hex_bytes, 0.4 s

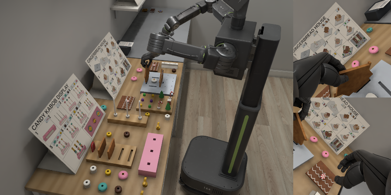R 72 806 1606, 0 100 0, -100 0 7, 17, tips 13 25 104, 20 54 105, 5 54 105, -8 34 56, -18 33 50. L -8 830 1393, -4 100 1, 96 4 -26, 3, tips 13 -33 104, 19 -48 106, 4 -47 106, -8 -34 56, -18 -33 50. Base. Camera 969, -1 62 79, 100 1 0

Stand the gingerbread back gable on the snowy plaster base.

800800800800800800C908008008008008008008008008008008008008008008007FE81683E86A7E8802FFF800800800800800800800800800800800800800800800800800800
